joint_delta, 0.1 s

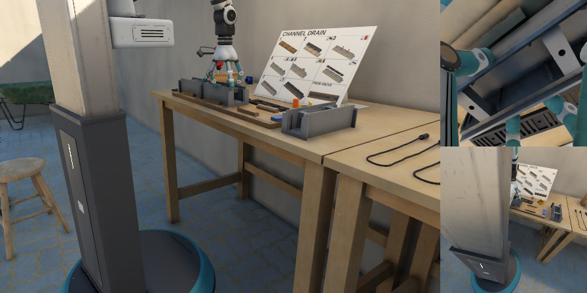R joints 7 30 130 0 21 5, 438 -43 941, -2 0 -100, 98 -19 -2, 70, tips 0 -44 147, 104 -34 137, 25 34 146, -26 34 146, -105 -35 136. Torso joints 804. Base. Camera -383 -900 1100, 64 69 -34, 73 -68 -1

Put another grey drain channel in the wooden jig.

R500502500501498500485t500520493i495502504m497485496r503483495l506503504
